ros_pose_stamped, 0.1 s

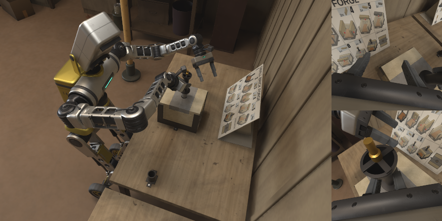R 449 204 278, 43 67 -60, 84 -54 0, 26. L 550 290 278, 54 -54 -64, -71 -71 0, 77. Base. Camera 583 -723 1193, -16 61 -78, 96 29 3
right_pose: {position: {x: 0.4494, y: 0.2043, z: 0.2779}, orientation: {x: -0.785, y: -0.429, z: -0.391, w: 0.215}}
right_gripper: {position: 0.0258}
left_pose: {position: {x: 0.5500, y: 0.2902, z: 0.2780}, orientation: {x: 0.838, y: -0.347, z: 0.390, w: 0.160}}
left_gripper: {position: 0.0768}
base: {forward: 0.0000, left: 0.0000, turn_left: 0.000}

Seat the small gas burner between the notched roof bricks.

right_pose: {position: {x: 0.4493, y: 0.2040, z: 0.2707}, orientation: {x: -0.785, y: -0.429, z: -0.392, w: 0.215}}
right_gripper: {position: 0.0000}
left_pose: {position: {x: 0.5497, y: 0.2900, z: 0.2783}, orientation: {x: 0.838, y: -0.347, z: 0.390, w: 0.160}}
